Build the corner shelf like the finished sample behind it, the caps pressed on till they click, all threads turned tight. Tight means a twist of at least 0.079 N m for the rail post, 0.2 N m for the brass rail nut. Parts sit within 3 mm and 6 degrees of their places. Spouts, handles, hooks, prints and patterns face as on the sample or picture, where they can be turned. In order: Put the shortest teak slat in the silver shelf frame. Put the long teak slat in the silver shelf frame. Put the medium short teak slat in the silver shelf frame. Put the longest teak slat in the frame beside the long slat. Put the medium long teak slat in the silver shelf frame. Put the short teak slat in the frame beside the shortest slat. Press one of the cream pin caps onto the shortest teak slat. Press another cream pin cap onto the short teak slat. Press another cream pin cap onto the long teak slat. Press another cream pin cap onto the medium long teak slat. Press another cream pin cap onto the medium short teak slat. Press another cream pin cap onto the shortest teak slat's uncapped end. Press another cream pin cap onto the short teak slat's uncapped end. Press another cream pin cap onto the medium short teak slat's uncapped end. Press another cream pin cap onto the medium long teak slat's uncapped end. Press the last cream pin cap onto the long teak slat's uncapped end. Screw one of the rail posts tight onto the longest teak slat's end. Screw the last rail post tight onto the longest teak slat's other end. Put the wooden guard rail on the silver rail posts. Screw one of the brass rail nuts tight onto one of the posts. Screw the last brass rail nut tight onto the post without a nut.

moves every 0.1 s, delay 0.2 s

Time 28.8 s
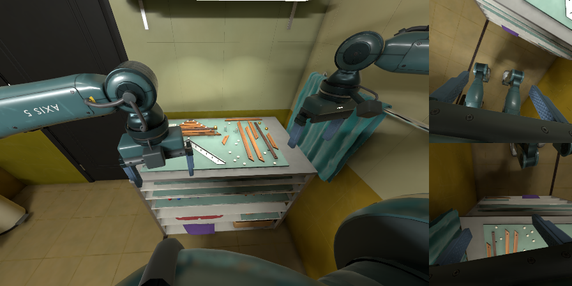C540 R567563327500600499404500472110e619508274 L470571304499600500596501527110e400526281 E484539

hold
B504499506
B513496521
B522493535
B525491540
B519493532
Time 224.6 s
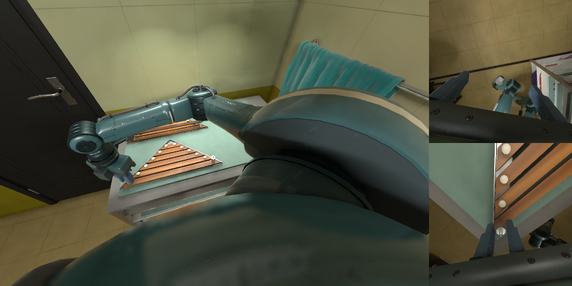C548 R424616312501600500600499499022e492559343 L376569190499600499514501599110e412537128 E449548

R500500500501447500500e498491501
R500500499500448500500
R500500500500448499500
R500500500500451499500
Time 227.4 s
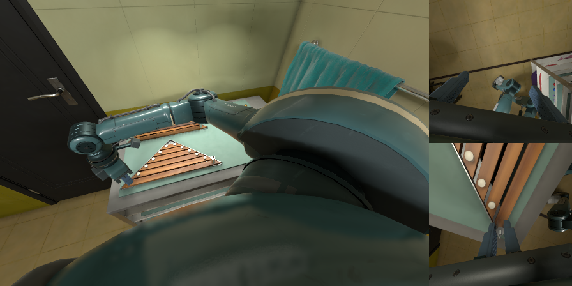C548 R425616312501600500565499424014e492562342 L376570190499600499514501599110e412537128 E449548

R500499501500552501500
R500499501500552501500e501506498
R500499501501552501500
R500499501501552501500
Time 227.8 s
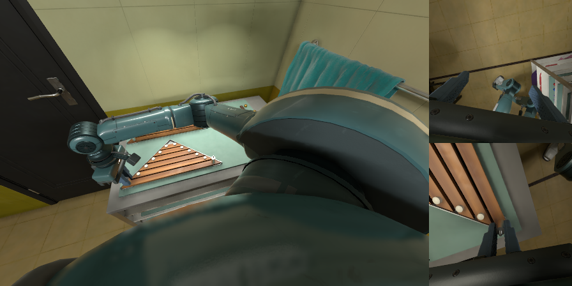C548 R425616312501600500492500400014e493565340 L376569190499600499514501599110e412537128 E449548

R500499501501552500500
R500499501501552500500e501506498
R500499500501552500500
R500499501501552500500
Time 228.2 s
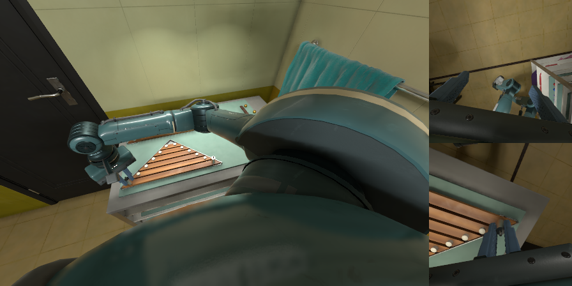C548 R424616312501600500423501436014e493569339 L376570190499600499514501599110e412538128 E449548

R500499501501551500500
R500499501501552500500e501508496
R501499500500548500500
R501499500500530500500
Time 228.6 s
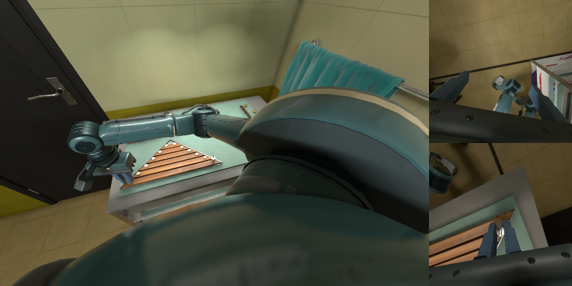C548 R424616312501600500401501510014e493573337 L376569190499600499514501599110e412537128 E449548

hold
hold
hold
R500499500500500500510
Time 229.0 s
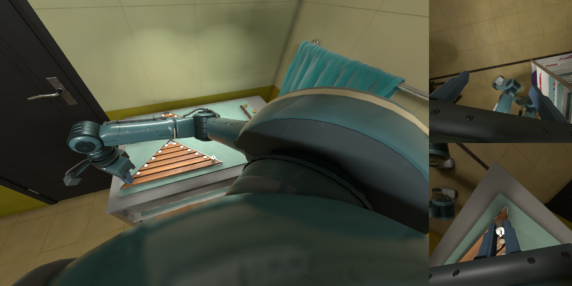C548 R424616312501600500407501536014e494575336 L376569190499600499514501599110e412537128 E449548

R501499500500500500508
hold
hold
R500501500500487500500
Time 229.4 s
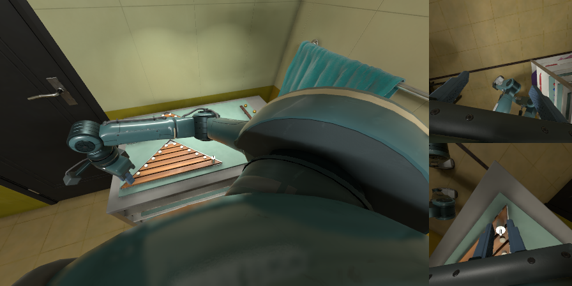C548 R425616312501600500407501537022e494575336 L376569190499600499514501599110e412537128 E449548

R500500500500466500500
R499500500501453500500
R500500499500449500500
R500500500500448500500e499487506
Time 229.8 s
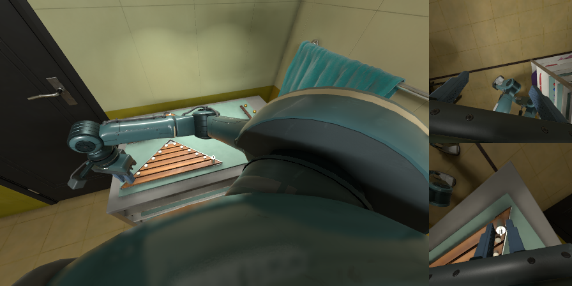C548 R424616312501600501400501494022e493573337 L376569190499600499514501599110e412537128 E449548

R500500500500448500500
R500500500500448500500
R500500500500448499500
R500500500500448499500
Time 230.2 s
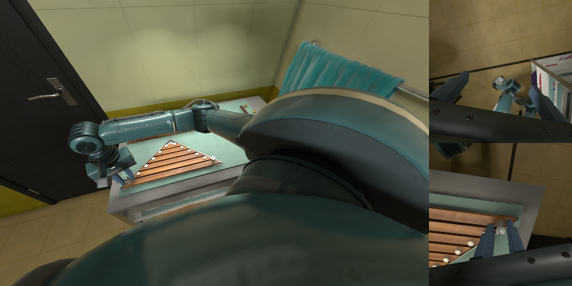C548 R424616312500600500435501424022e493568340 L376570190499600499514501599110e412537128 E449548

R500500500500448500500
R500500500500448500500
R500500500500448500500
R499500500500448500500
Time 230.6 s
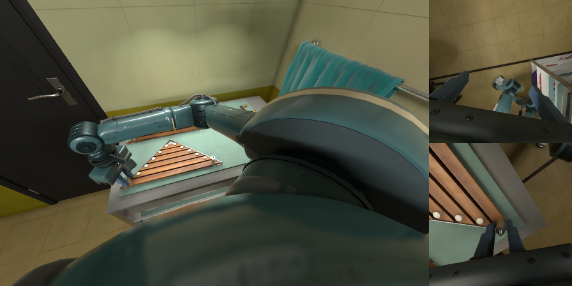C548 R425616312501600500508500400022e493565341 L376570190499600499514501599110e412537128 E449548

R500499500500448500500e498490503
R500500499500448500500
R500500500500448500500
R500500500500448500500
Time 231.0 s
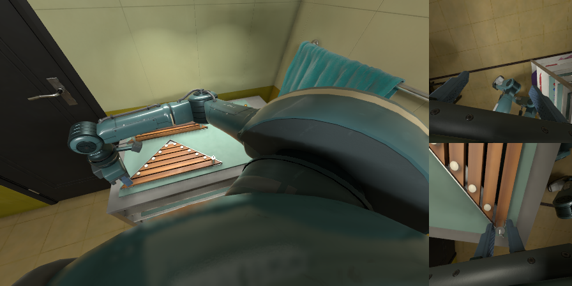C548 R424616312501600500577500436022e492561342 L376570190499600499514501599110e412537128 E449548

R500500500500448500500
R500500500500448500500
R500500500500448500500
R500500500501448500500
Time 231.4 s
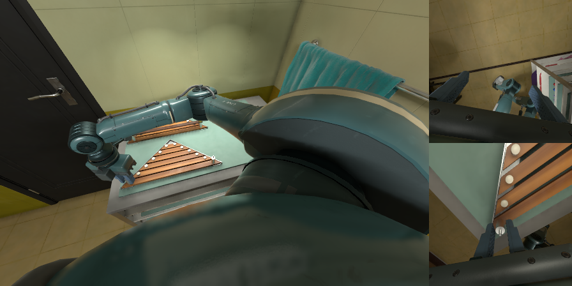C548 R424616312501600500599499510022e492559343 L376569190499600499514501599110e412537128 E449548

R500500500500448500500e498490502
R500500499500448500500
R500499500500448500500
R500500500500460500500
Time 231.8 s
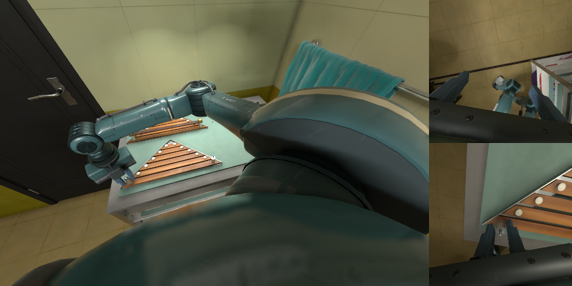C548 R424616312501600500562499578022e491555343 L376569190499600499514501599110e412538128 E449548

R500500500500481500500
R500500500
hold
R500500500500501500492
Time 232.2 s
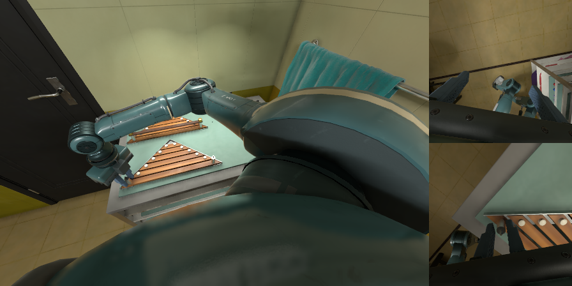C548 R425616312501600500529499596022e491554343 L376569190499600499514501599110e412537128 E449548

hold
hold
R500500499500500500494
hold
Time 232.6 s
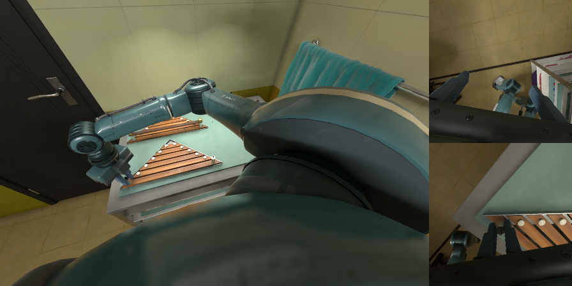C548 R425616313501600500530499595015e491554343 L376569190499600499514501599110e412537128 E449548

R500500499500500500494
hold
hold
R500500499500522500500
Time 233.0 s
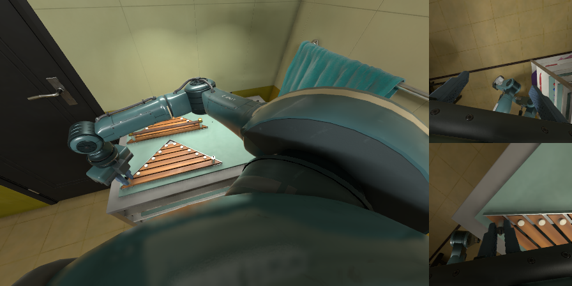C548 R425616313501600501530499595014e491554343 L376569190499600499514501599110e412537128 E449548

R500500499500544500500
R500500499500552500500
R500500499500552500500e500504499
R500500500500552500500
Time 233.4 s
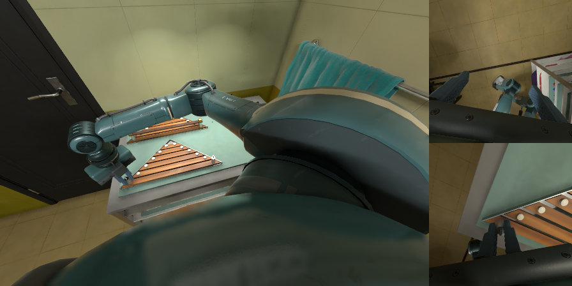C548 R425616313501600501574499567014e491556343 L376569190499600499514501599110e412537128 E449548

R500500500500552500500
R500500500500552501500
R500500500500552501500e501504499
R500500500500552500500
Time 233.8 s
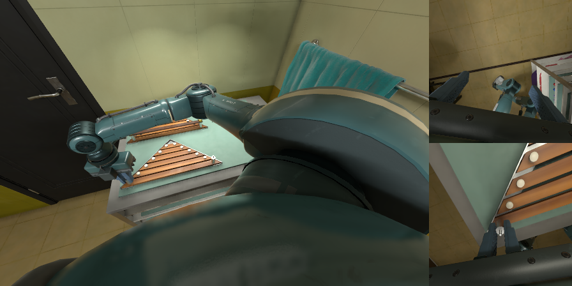C548 R424616312501600500600499494014e492559342 L376569190499600499514501599110e412537128 E449548

R500500500500552500500
R500500500500552501500
R500500500500552501500
R500500500500552500500e501505499
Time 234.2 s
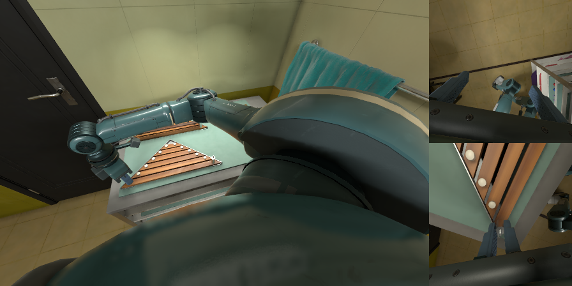C548 R424616312501600500566499425014e492562342 L376569190499600499514501599110e412537128 E449548

R500500500500552500500
R501500500500552501500
R501499500500552501500
R500499500500552500500
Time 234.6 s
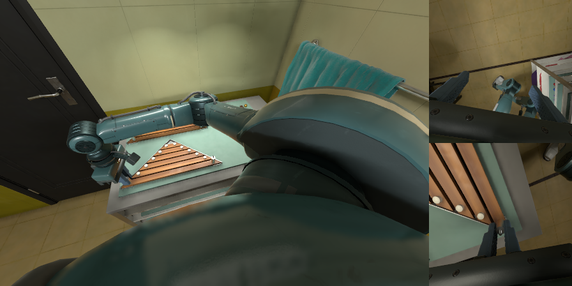C548 R424616312501600500492500400014e493565341 L376569190499600499514501599110e412537128 E449548

R500499500500552500500e501506497
R500499500500552500500
R500499500500552500500
R500499500500552500500
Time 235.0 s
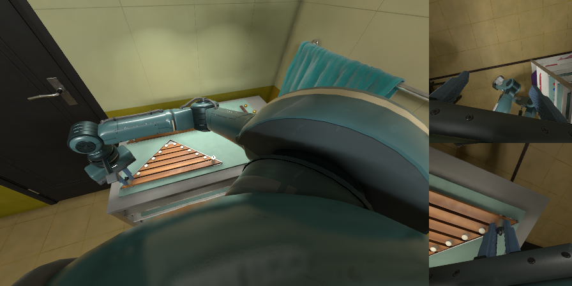C548 R424616312501600500423501436014e493569339 L376569190499600499514501599110e412537128 E449548

R500499500500552500500e500508496
R500499500500552500500
R500499500500548500500
R500499500500530500500
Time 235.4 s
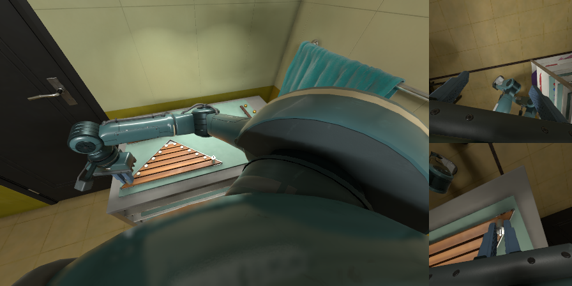C548 R424616312501600500400501510014e493573337 L376569190499600499514501599110e412538128 E449548

hold
R500499500500502500500
hold
hold
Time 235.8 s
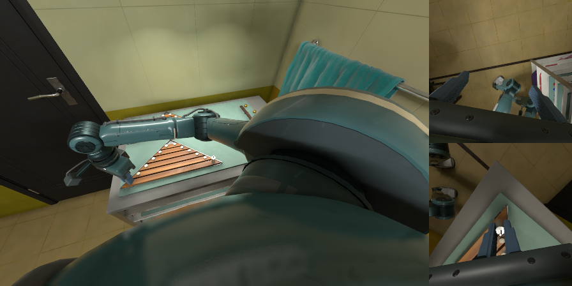C548 R424616312501600500407501536014e494575336 L376569190499600499514501599110e412537128 E449548

hold
hold
hold
R500498500
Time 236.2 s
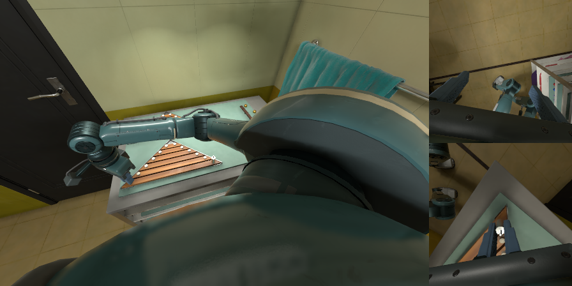C548 R424616312501600500407501536014e494575336 L376569190499600499514501599110e412537128 E449548

hold
hold
R500498500501500500510
R500499500501500500508
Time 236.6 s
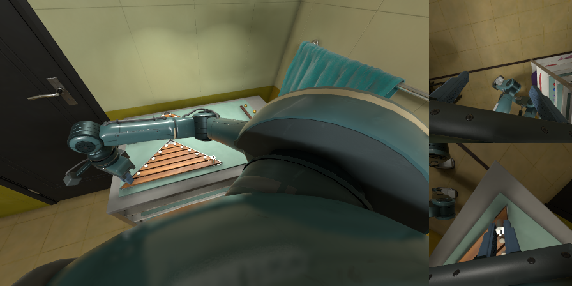C548 R425616312501600500407501536014e494575336 L376569190499600499514501599110e412537128 E449548

hold
hold
R500500500500487500500
R500500499500465500500
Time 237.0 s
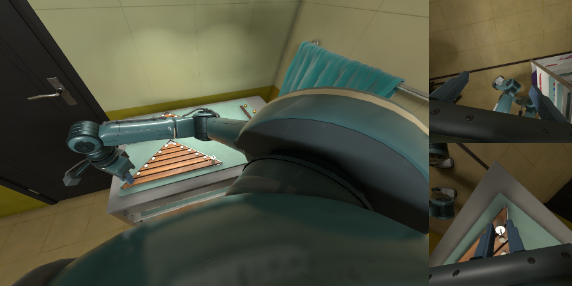C548 R424616313501600501407500536022e493575336 L376569190499600499514501599110e412537128 E449548

R500500500500451500500e499487507
R500500500500447499500
R500500501500446499500
R500500500500446500500
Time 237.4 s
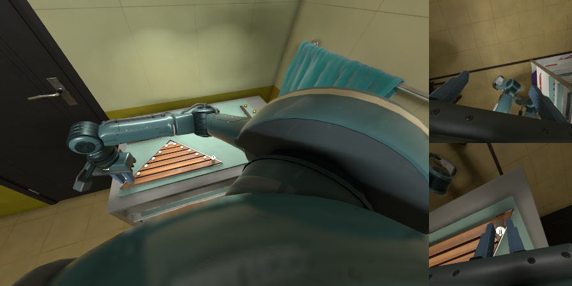C548 R424616312501600501404501472022e493570338 L376569190499600499514501599110e412537128 E449548

R500500500500447500500
R500500500500447500500
R500500500500446499500
R500500500500446500500
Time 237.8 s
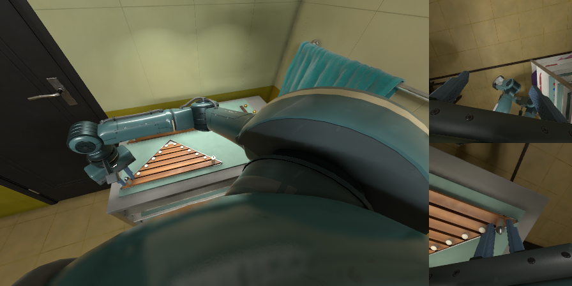C548 R424616312501600501455501411022e493567340 L376570190499600499514501599110e412537128 E449548

R500500499500446500500e499489504
R500500500500446500500
R500500500500446499500
R500500500500446499500
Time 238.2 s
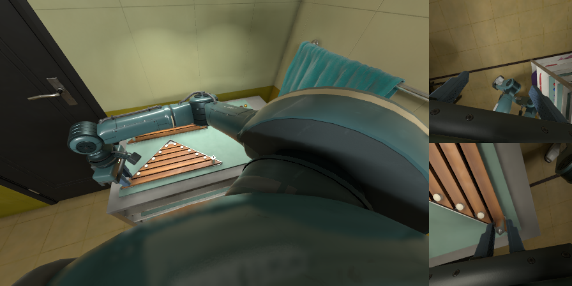C548 R424616312501600500535500407022e492563341 L376569190499600499514501599110e412537128 E449548

R500500499500447500500
R500500500500447500500
R500499500500446500500
R500500500500446500500
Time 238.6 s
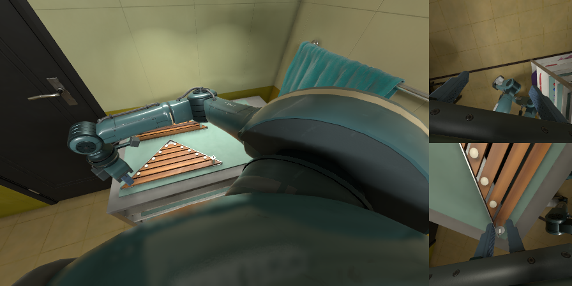C548 R424616312501600500593499462022e492560342 L376570190499600499514501599110e412537128 E449548

R500500500500446500500
R500500500500446500500
R500500500500446500500e498491502
R500500500500447500500
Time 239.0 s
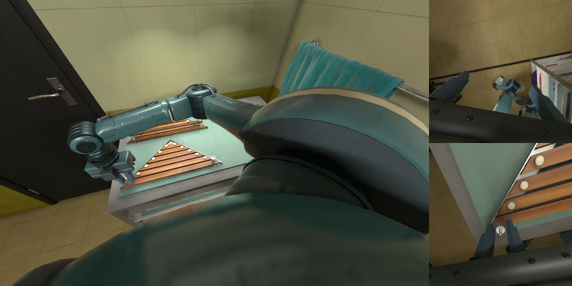C548 R424616312501600500590499543022e492558343 L376570190499600499514501599110e412537128 E449548

R500499500500446500500
R500500500500446500500
R500500500500459500500
R500500500500480500500
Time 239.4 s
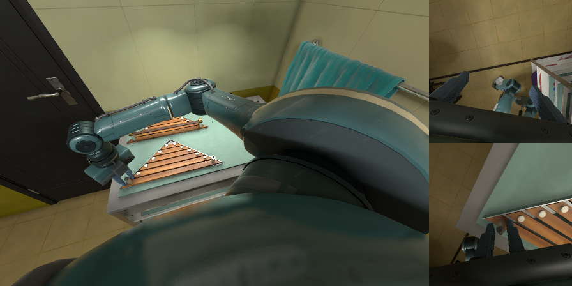C548 R424615312501600500530499595022e491554343 L376569190499600499514501599110e412537128 E449548

hold
hold
R500500500500501500492
hold
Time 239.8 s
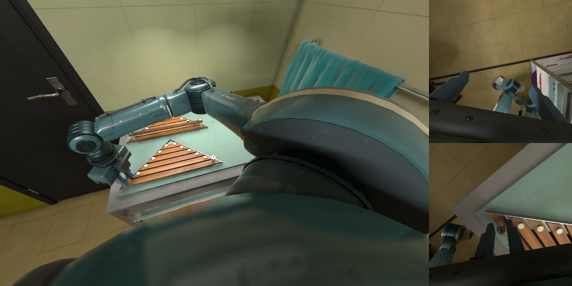C548 R424615312501600500513500599022e491554343 L376569190499600499514501599110e412537128 E449548

hold
R500500499500500500494
hold
R500500499500500500494
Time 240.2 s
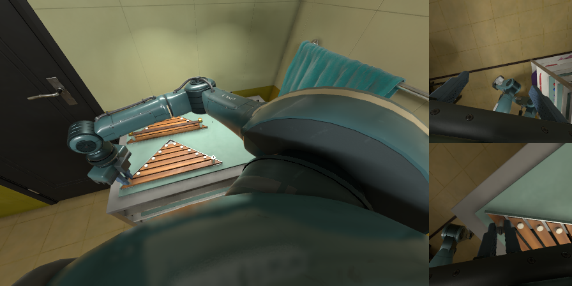C548 R424615313501600500514499599014e491554343 L376569190499600499514501599110e412537128 E449548

hold
hold
R500500499500522500500
R500500499500544500500e499501499
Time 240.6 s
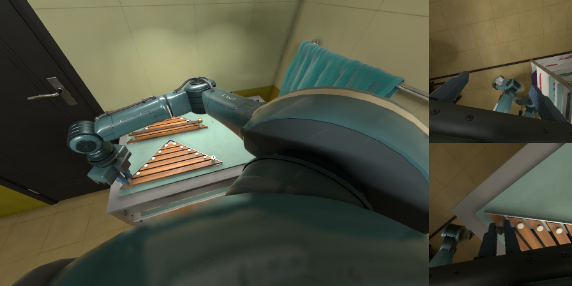C548 R424615313501600500514499599014e491554343 L376569190499600499514501599110e412537128 E449548

R500500499500551500500
R500500499500552500500
R500500499500552500500
R500500499500552500500
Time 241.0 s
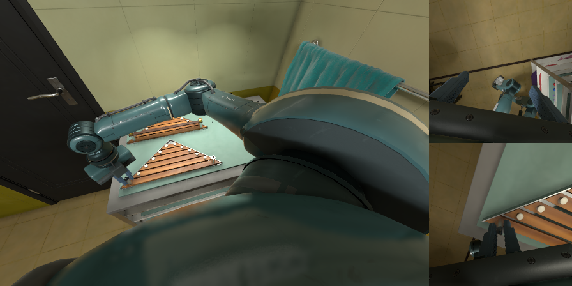C548 R425616313501600501576499565014e491556343 L376569190499600499514501599110e412537128 E449548

R500500499500552500500
R500500499500552501500e500504499
R500500499500552501500
R500500499500552501500
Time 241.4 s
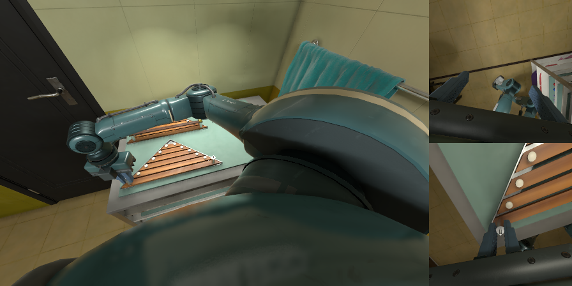C548 R425616313501600500600499493014e492558343 L376569190499600499514501599110e412537128 E449548

R500500499500552501500
R500500499500552501500e500506498
R500500500500552501500
R500500500500552501500
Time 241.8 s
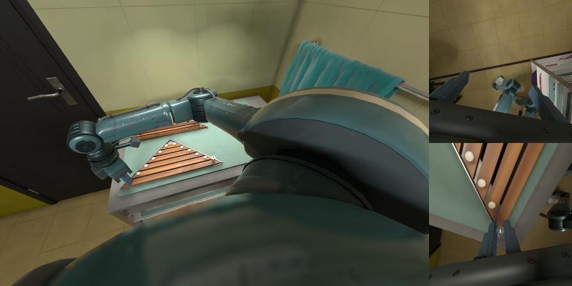C548 R425616312501600500565500424014e492561342 L376569190499600499514501599110e412537128 E449548

R500500500500552501500
R499500500500552501500e500505498
R500500500500551501500
R500500500500551501500
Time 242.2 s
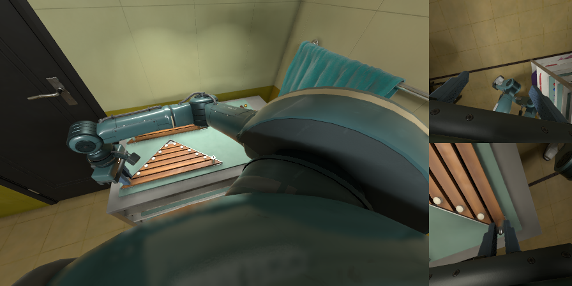C548 R425616312501600500491500400014e493564341 L376569190499600499514501599110e412537128 E449548

R500500500500552500500
R500500500500553500500
R500500500500553500500e501507497
R500500500500553500500
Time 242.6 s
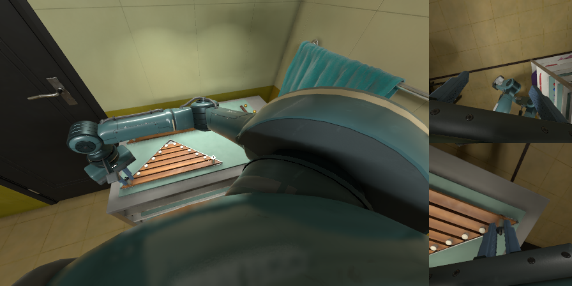C548 R424616312501600500424501435014e493569339 L376569190499600499514501599110e412537128 E449548

R499500501500553500500
R500500500500550500500
R500500500500532500500
hold
